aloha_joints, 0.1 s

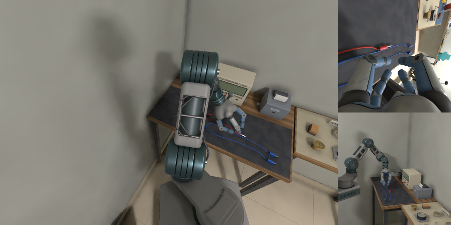R joints -40 52 34 113 58 40 124, 396 -175 885, -44 -57 -69, -86 4 51, 32, tips 0 -26 157, 26 0 158, 0 26 158, -25 0 158. Torso joints 548. Base. Camera 14 161 1513, 61 -2 -79, -3 -100 0
[-0.702, 0.910, 0.594, 1.970, 1.008, 0.693, 2.164, 0.20, 0.000, -0.026, 0.157, 0.026, 0.000, 0.158, 0.000, 0.026, 0.158, -0.025, 0.000, 0.158, 0.548, 0.000, 0.000, 0.000]

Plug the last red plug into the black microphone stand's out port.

[-0.663, 0.849, 0.685, 1.884, 1.039, 0.709, 2.171, 0.20, 0.000, -0.025, 0.157, 0.025, 0.000, 0.157, 0.000, 0.026, 0.158, -0.026, 0.000, 0.158, 0.548, 0.000, 0.000, 0.000]
